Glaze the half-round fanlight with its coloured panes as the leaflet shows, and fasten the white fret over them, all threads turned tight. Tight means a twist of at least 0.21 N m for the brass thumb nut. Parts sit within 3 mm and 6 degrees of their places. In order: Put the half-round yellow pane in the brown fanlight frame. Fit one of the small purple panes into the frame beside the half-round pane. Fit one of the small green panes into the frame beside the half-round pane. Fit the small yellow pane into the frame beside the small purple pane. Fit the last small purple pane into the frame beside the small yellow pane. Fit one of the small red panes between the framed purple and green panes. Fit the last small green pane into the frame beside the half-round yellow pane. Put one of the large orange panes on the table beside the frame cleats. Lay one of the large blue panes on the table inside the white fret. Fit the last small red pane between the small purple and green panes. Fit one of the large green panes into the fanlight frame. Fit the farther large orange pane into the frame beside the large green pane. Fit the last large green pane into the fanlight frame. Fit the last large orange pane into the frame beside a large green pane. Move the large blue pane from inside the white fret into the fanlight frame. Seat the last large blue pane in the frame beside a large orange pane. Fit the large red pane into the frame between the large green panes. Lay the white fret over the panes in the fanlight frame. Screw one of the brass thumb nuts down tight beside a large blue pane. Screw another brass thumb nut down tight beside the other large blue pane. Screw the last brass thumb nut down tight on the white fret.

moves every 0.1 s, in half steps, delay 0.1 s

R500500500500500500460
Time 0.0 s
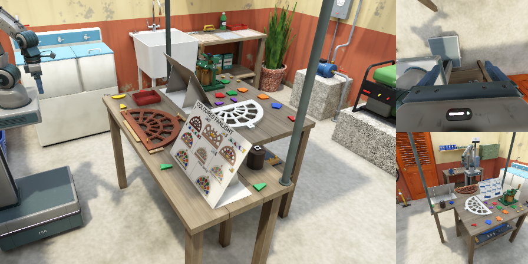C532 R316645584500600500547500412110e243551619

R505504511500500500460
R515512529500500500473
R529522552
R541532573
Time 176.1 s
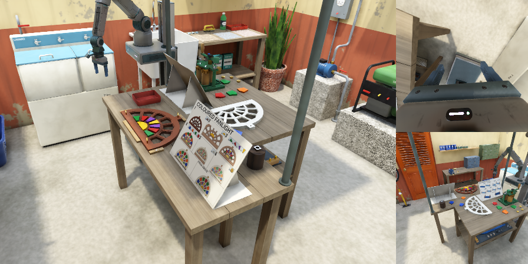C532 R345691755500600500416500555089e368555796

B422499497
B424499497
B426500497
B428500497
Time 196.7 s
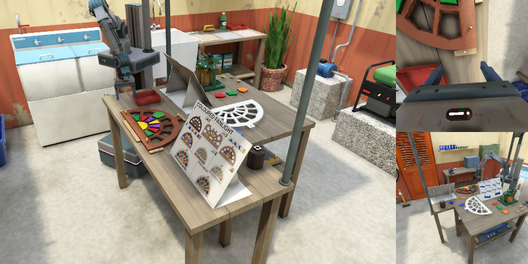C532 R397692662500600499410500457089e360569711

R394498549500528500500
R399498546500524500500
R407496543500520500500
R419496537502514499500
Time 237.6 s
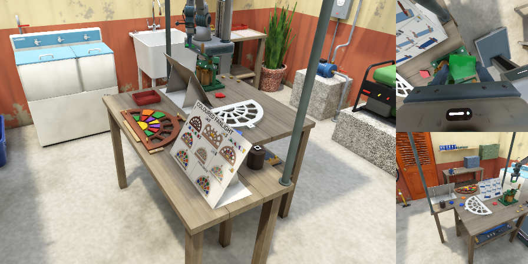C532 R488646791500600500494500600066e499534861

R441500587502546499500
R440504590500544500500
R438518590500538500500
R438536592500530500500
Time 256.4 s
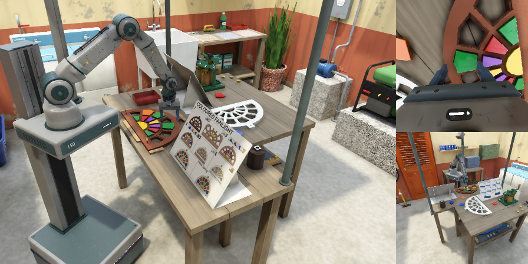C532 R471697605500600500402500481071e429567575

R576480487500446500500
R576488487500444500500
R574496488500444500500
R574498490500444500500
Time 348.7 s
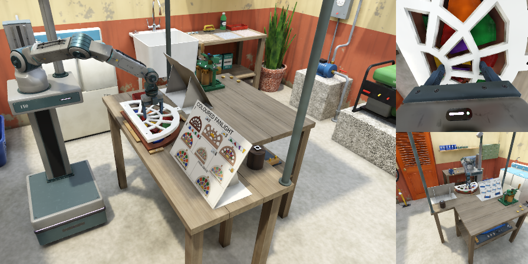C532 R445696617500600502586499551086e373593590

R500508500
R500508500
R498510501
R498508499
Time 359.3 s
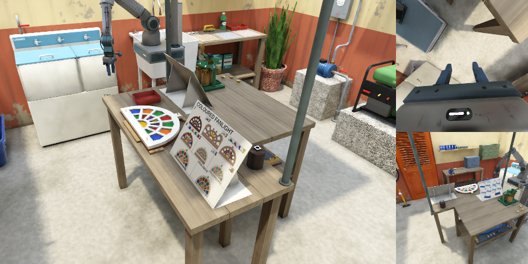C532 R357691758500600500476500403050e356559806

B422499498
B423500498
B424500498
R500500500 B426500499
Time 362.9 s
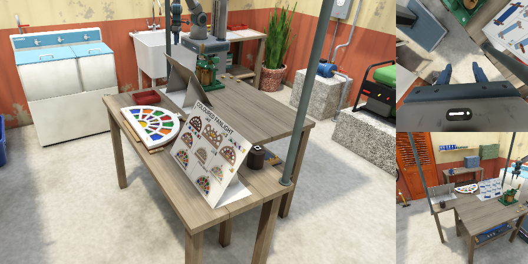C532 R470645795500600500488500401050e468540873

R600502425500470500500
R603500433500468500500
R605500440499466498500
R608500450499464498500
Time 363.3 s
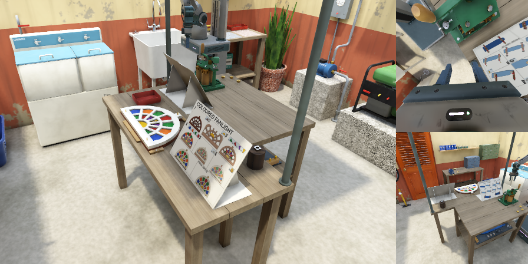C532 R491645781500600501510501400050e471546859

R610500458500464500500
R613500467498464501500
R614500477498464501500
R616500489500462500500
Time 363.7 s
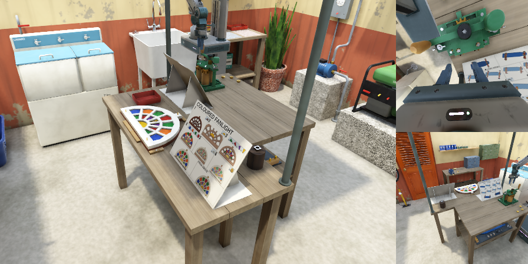C532 R514645773500600500534500406050e478552848

R618500497500464500500
R617500508499464498500
R618498516499464498500
R616498525499466498500
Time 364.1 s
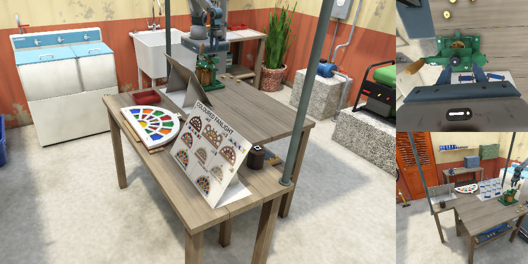C532 R540645773500600500560500420050e491556839

R618500529500468500500
R619502533500468500500e554514479
R619504534500470500500e558518478
R617520533500474500500e562526477
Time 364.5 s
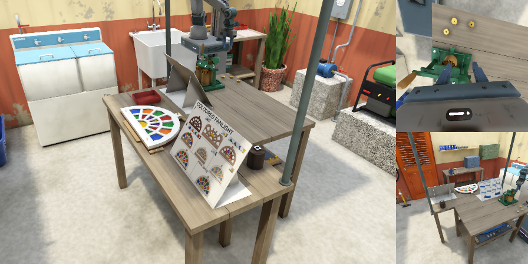C532 R564645780500600501576500436050e502558835

R610540531500478500500
R592574526500484500500
R566600517498490499500
R535622510
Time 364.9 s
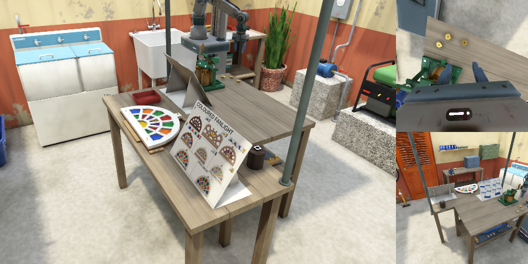C532 R584659785500600500584501445050e515567829

R514628504
R502630499
R499624498
R498610501
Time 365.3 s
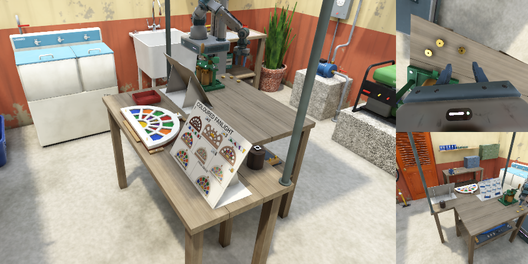C532 R586685786500600500584500446050e520580823

R498592501500500500500
R498574499
R499558498
R498534501
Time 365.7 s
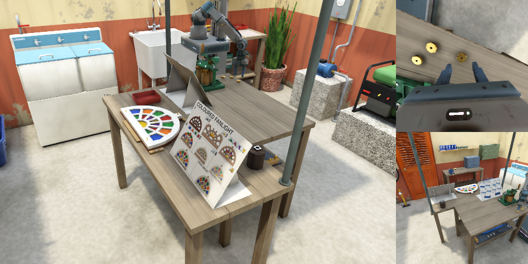C532 R585700786500600501584500446050e523588820

R501512502
hold
hold
hold
hold
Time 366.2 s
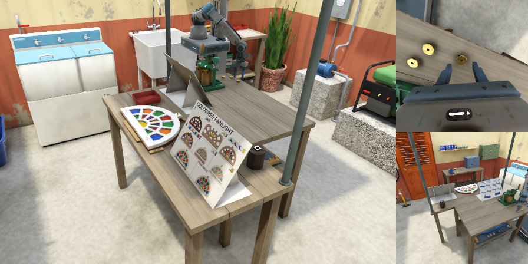C532 R585703786500600500584500446050e524590819

hold
R499500498
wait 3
R502512508
R504524511e503516495
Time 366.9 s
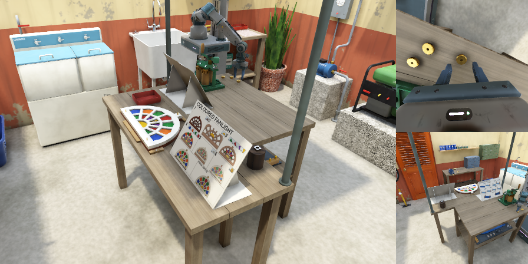C532 R585703786500600500584500446050e524591819

R505532509
R501532502
R501528502
R498520501
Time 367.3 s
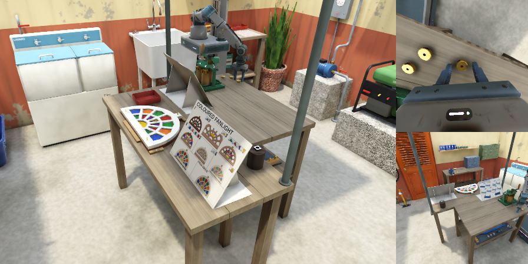C532 R586710787500600500584500446050e525595818

hold
hold
hold
R500500500500500500466
hold
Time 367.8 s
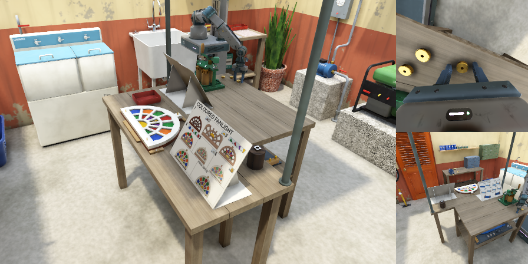C532 R586711787500600500584500446050e525596818

hold
R501500502
hold
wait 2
R500478500
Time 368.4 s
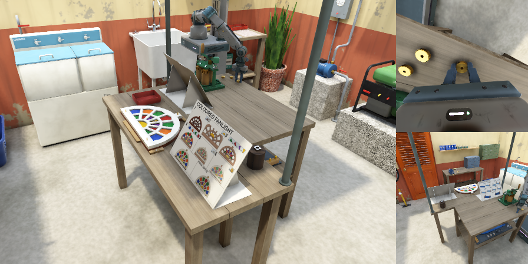C532 R586711787500600500584500446026e525596818

R500452500
R500420500
R497402503
R493386511500502500500
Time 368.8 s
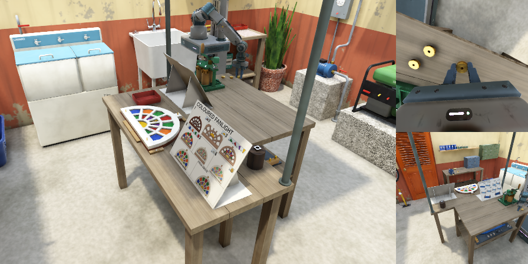C532 R586700787500600500584500446026e524590819

R484382522500508500500
R467394542500516500500
R450416561500522500500
R436446578502528499500
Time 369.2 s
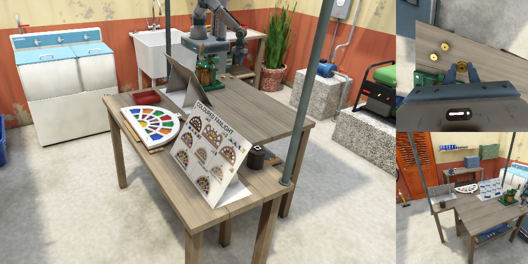C532 R580676794500600499578499438026e515568828

R428472587502532499500
R427490589502534501500e461436552
R427498589501536502500
R428500587500538500500
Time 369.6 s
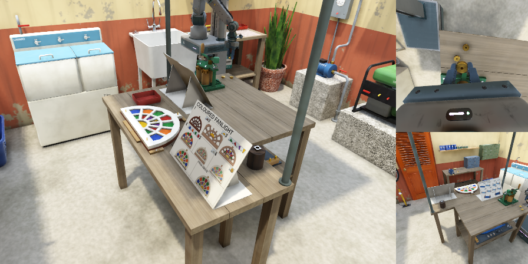C532 R567672810500600500564500424026e508556837

R425502584500540500500
R422502579502540499500
R417500571502542499500
R409500559500542500500
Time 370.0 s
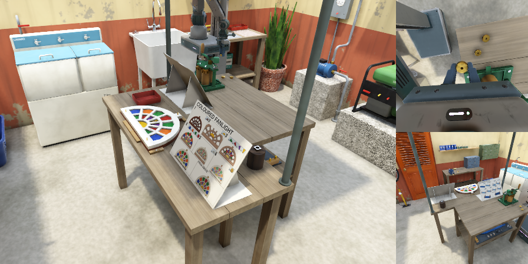C532 R552673826500600500541500409026e505545849

R402500549500542500500
R397500532500540500500
R393500514502540501500
R392500496502542501500
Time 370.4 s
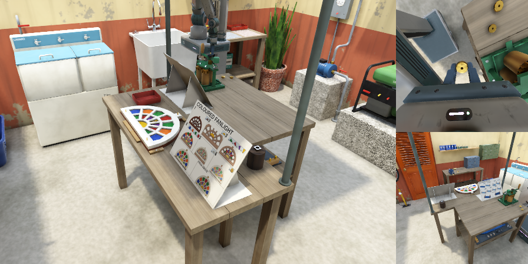C532 R529673835500600500509500400026e497536863

R394500480500542500500
R395500465500540500500
R398498454501538502500
R401498445501536502500
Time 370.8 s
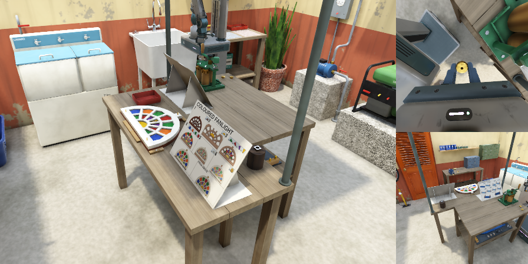C532 R508673829500600500480500402026e487537866

R403498438500536500500
R402498434498534501500
R404502431498532501500
R405512431500528500500
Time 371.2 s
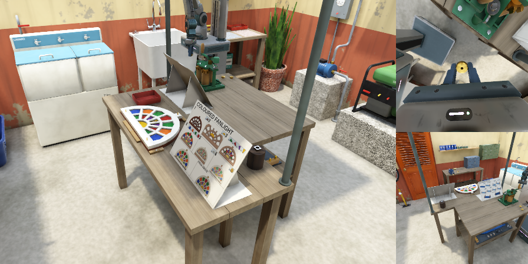C532 R491673817500600500460500409026e479540865

R406524433500524500500
R418546444501514502500
R438564456
R465572473
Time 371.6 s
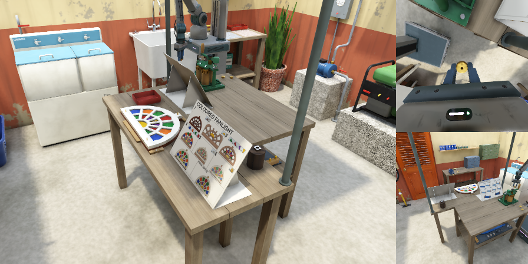C532 R472681804500600501447501415026e466552855

R481566485
R494542495
hold
R502500501498500501500
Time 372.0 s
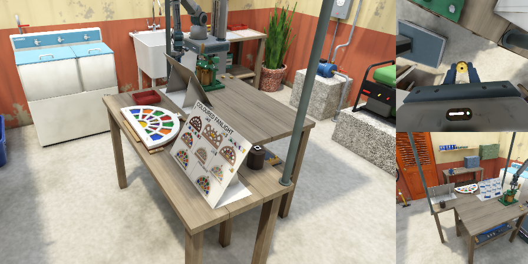C532 R470691802500600501447500415026e464558849

R501498502
hold
hold
B503500500
B507500500
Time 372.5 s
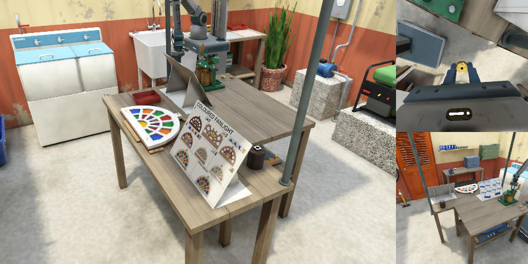C532 R470691802500600500447500415026e464558849

B513500500
B519500500
B525500500
B530500500
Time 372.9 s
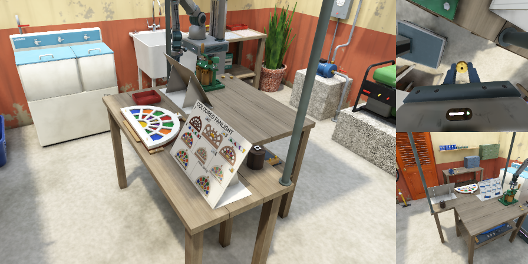C532 R465690799500600500447500415026e458558846

B535500499
B540500499
B545500500
B550500500
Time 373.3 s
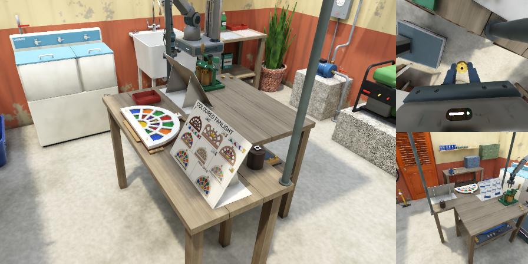C532 R452690792500600500447500415026e444558838

B554500500
B558500499
B561500499
B565500499
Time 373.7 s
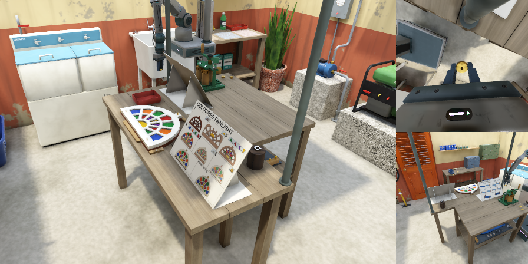C532 R432691780500600500447500415026e424558826

B568500500
B572500500
B574500500
B576500499
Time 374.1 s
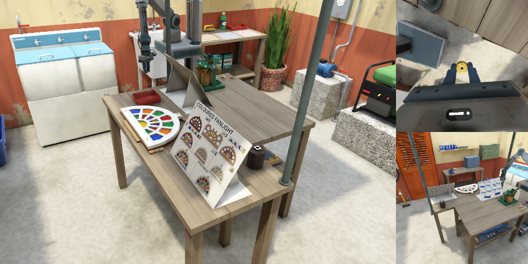C532 R411691768500600500447500415026e406558816

B577500499
B579500499
B580500499
B580500499
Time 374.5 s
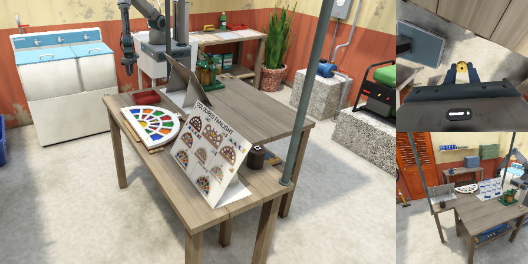C532 R380691751500600500447500415026e372558796

B580500499
B579500500
B579500500
B578500500
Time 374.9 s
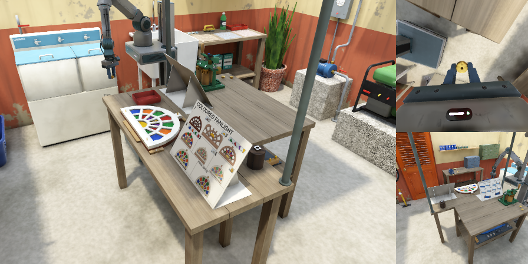C532 R352691734500600500447500416026e343558780

B576500499
B574500499
B572500499
B569500500
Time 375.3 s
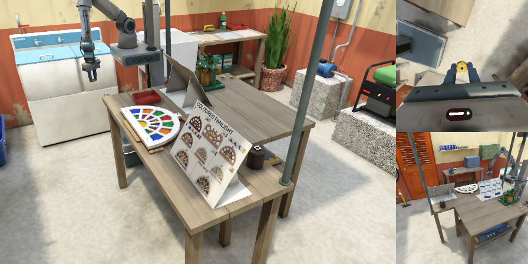C532 R325691719500600500446500416026e317558765

B566500500
B563500500
B559500499
B555500499
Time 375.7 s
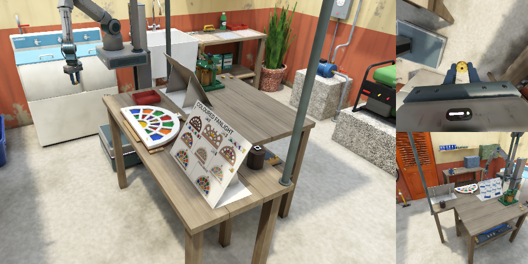C532 R302691706500600500446500416026e294558752

B551500499
B546500500
B541500500
B536500500
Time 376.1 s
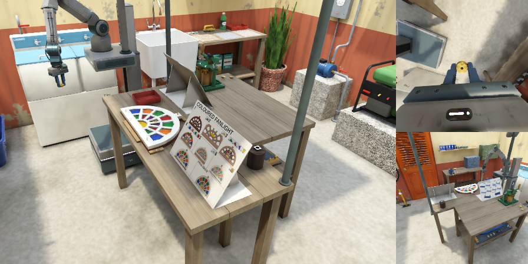C532 R286691697500600500446500416026e281558745

B531500500
B526500500
B521500500
B515500500
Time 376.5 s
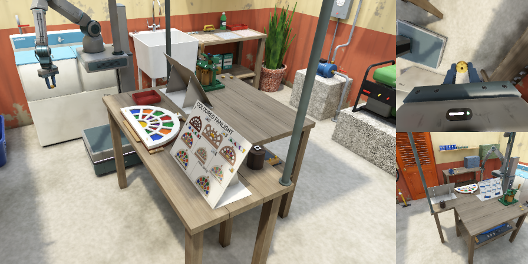C532 R274691690500600500446500416026e268558737

B509500500
hold
B504500504
B508500510
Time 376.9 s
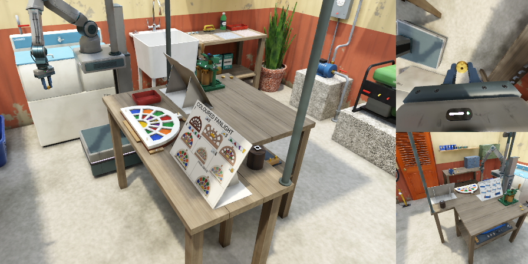C532 R271691688500600500446500416026e266558736

B515500519
B522500526
R500498500 B528501534
R499498498 B534501541
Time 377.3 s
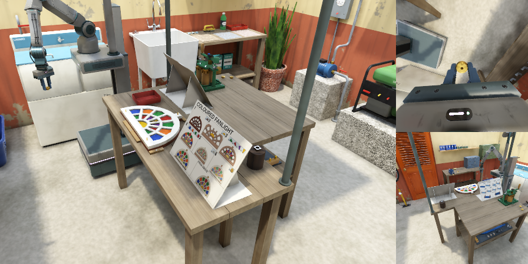C532 R271690684500600500450500414026e264558731

B539502547
R502500499 B545502551
B550503558
B554503563
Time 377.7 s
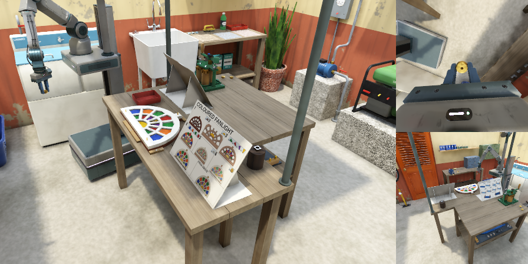C532 R274690667500600500463500407026e260557711

B558504569
B563504572
B567505577
B569505580
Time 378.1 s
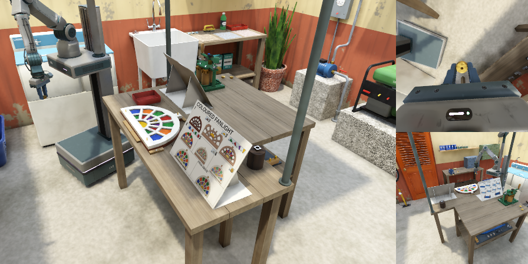C532 R282690647500600500482500402026e259557685

R502500499 B571506584
B574506586
B576506588
B577506588
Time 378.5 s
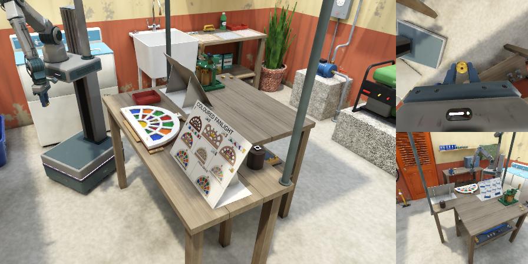C532 R297690624500600500506500400026e265557656

B577507590
B577507591
B577507589
B576506586
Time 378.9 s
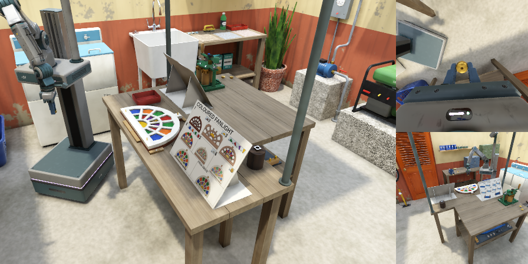C532 R318690605500600500532500405026e279557627

B575506585
B572506584
B570506581
B567506577
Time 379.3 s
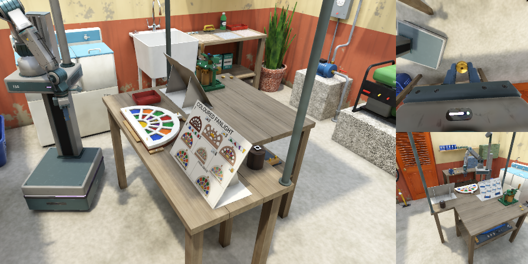C532 R342690591500600500554500416026e299557604

B564505572
B559505568
B555504562
B550504558
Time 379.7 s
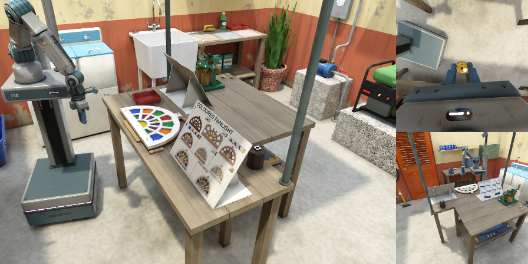C532 R364690585500600500570500429026e319557589

B546503551
B540503545
B535502537
R498498499 B529502530
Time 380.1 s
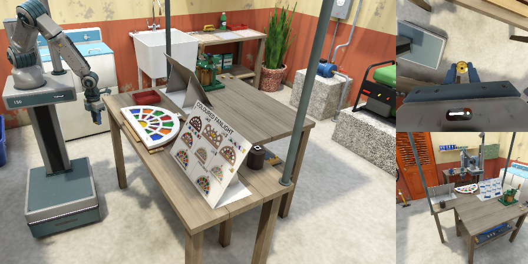C532 R379690584500600500579500439026e331557583

B523502522
B516501515
R498500501 B510501508
hold
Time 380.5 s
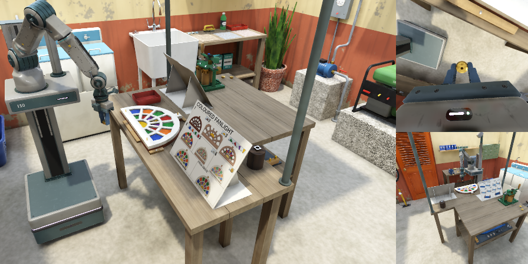C532 R388690583500600500584500446026e341557578

hold
R500500500
hold
hold
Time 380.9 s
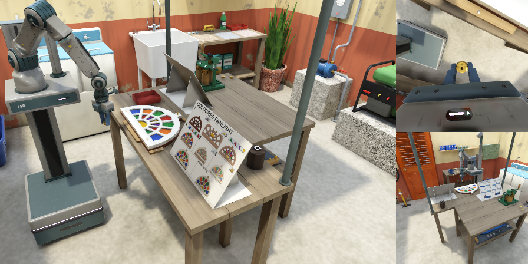C532 R388690582500600500584500445026e341558578

hold
hold
hold
hold
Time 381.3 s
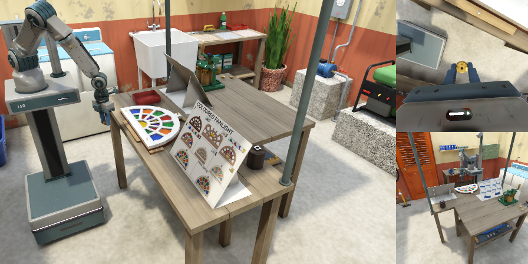C532 R389691583500600500584500446026e341558578

hold
R518498497500492500500 B500500500
R537498491500484500500
R559498486500470500500
